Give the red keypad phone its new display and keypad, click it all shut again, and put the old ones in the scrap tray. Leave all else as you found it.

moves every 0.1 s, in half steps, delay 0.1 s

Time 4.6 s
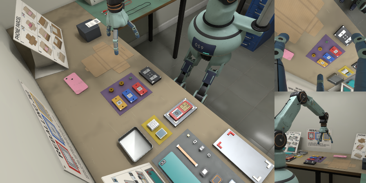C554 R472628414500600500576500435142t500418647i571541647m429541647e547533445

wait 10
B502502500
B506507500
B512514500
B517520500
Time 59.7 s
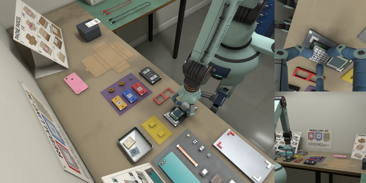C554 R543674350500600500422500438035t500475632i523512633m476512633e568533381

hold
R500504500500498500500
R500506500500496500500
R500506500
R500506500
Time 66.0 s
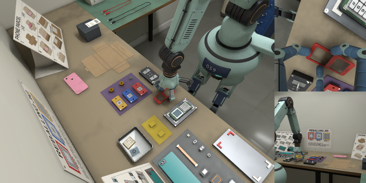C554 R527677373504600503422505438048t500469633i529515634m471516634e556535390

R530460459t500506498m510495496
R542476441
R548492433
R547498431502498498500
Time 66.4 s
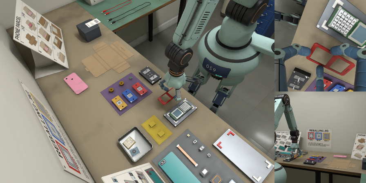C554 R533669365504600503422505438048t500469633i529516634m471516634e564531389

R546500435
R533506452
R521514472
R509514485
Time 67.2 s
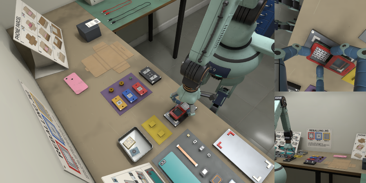C554 R543672350505600504422506437048t500469634i529516634m471516634e568534381

hold
hold
R500504500
R500508500
R498510500
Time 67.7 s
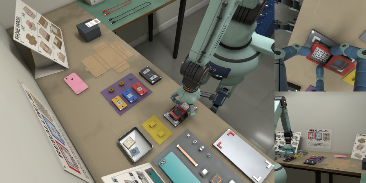C554 R543673350505600504422506437048t500469634i529516634m471516634e567534380

R498508500
R500506500
R502506500498500500500
hold
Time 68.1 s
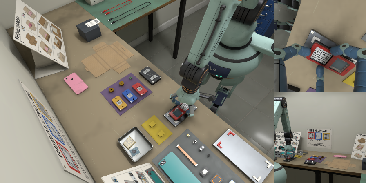C554 R543675350505600504422507437048t500469634i529516634m471516634e566535379

R500502500
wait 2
R500500500t500503498i494498498m506498498
Rt500501500i499500500m501500500
R500498500t500498503i502501503m498501503
R500496500t500496506i504502506m496502506
Rt500494507i506503508m494504508
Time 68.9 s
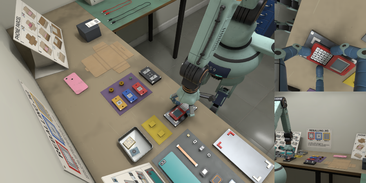C554 R543675350505600503422506437048t500470634i529516635m471515634e566535379

R500498500t500494505i504503505m496503505
Rt500494503m499502502
Rt500497501i500501500
Rt500500499
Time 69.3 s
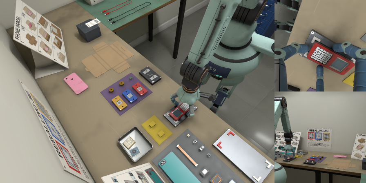C554 R543674350505600503422506437062t500462641i535519642m465519642e567535380

hold
R500498500t500499500
R500492500
R498484498
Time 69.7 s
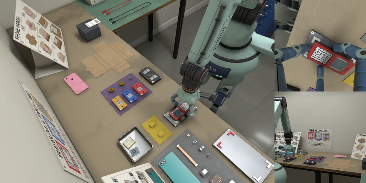C554 R543674350505600503422506437062t500462641i534520642m466519642e567535380

R489482491498500502500
R476484480497500506500
R459490468495500509500
R448498459493500509500
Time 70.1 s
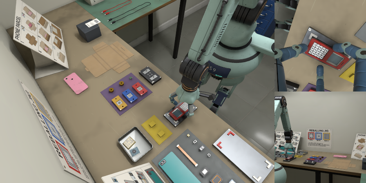C554 R540670347502600502422502437063t500461642i534520642m466519642e567534381

R452502463493500509500
R465502471495500509500
R482504486
R494508497498500502500
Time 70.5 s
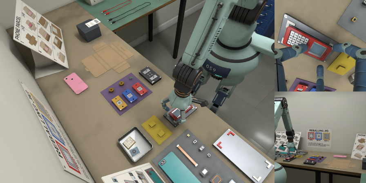C554 R531670340497600498422496437063t500461642i534520642m466519642e565536379

R498508502
R500506502
R502506502
R500508502
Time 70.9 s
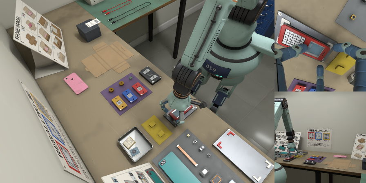C554 R530672340496600497422495437063t500461641i534520642m466519642e564537379

R500508500
R500506500
R500498500
R500488500t500498501
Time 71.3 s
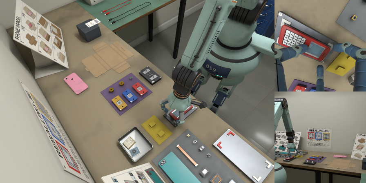C554 R530672340496600497422495437062t500462641i534520642m466519642e564537378

R500476500
R500472500t500500501
R500482500t500501500
hold
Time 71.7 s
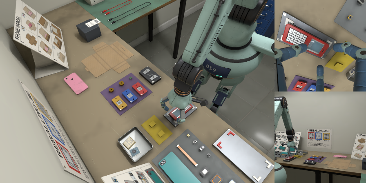C554 R530667340496600497422495437063t500460642i534520642m466519642e566535380

hold
hold
R500480500t500487505i510506505m490506505
R502460502t500479505i520512505m479512505
R515448513500500498500t500466504i527516504m472516504
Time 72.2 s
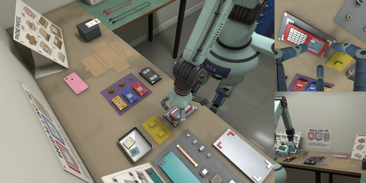C554 R530664340496600497422495437075t500454645i540523645m460523645e568532383

R533444525502500498500t500469501i527516501m473516501
R543436532504500496500t500478499
R548432535504500496500t500492499i509505499
R543436532504500496500t500498499
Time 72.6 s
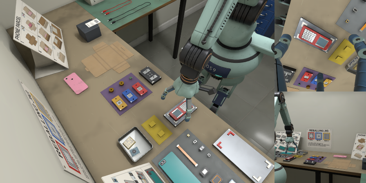C554 R537651346497600498422497437142t500418647i570541647m430540647e578522393

R537444528504500496500
R526458521
R520472514
R511486507502500498500t500500501
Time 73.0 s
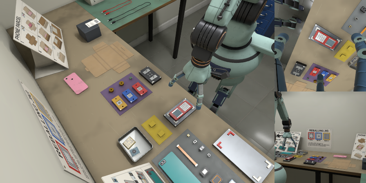C554 R544641351499600499422499437142t500418646i571541647m429541647e584518400

hold
hold
hold
hold
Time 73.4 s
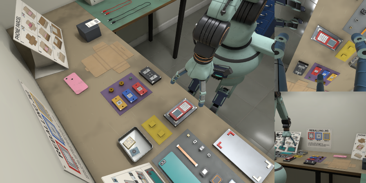C554 R545639352500600500422500437142t500418647i571541647m429541647e586517401

hold
hold
hold
hold
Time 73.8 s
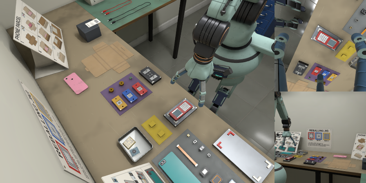C554 R546639352500600500422500437142t500418647i571541647m429541647e586517401

hold
hold
hold
hold
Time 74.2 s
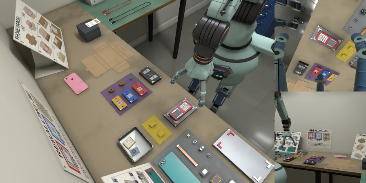C554 R545639352500600500422500437142t500418647i571541647m429541647e586517401

done
